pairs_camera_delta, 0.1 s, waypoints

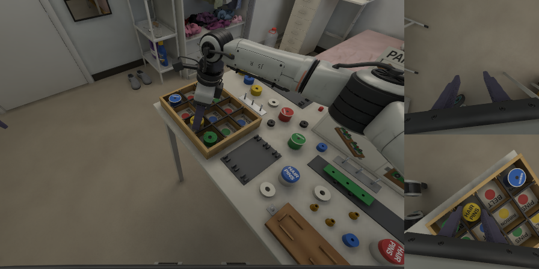R -15 -51 609, -18 58 79, 16 -78 61, 50. L -629 -5 527, 0 62 79, 43 -71 56, 62. Base. Head 0 52. Camera 504, 0 -62 -79

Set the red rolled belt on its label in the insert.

R: position x=+2 y=-12 z=-17 rotation rx=+0.1 ry=+0.0 rz=+0.0 | L: position x=+0 y=+0 z=+0 rotation rx=-0.1 ry=+0.1 rz=+0.2 | base forward=+0 left=+0 turn_left=+0.0 | head pan=+0.5 tilt=-0.5
